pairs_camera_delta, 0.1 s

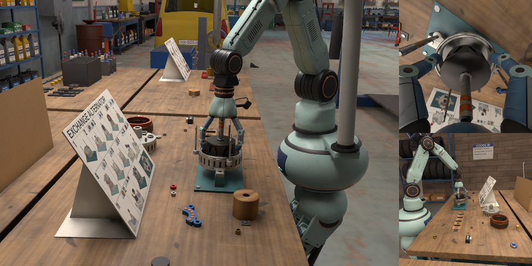R 68 29 1217, -4 95 31, -5 31 -95, 102, tips 0 -59 146, 51 29 147, -51 30 147. Base. Camera 536, 3 -95 -32

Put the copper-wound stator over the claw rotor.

position x=+1 y=-21 z=-7 grip=+37 thumb thumb_x=+0 thumb_y=-20 thumb_z=+1 index index_x=+19 index_y=+11 index_z=+0 middle middle_x=-19 middle_y=+11 middle_z=+0
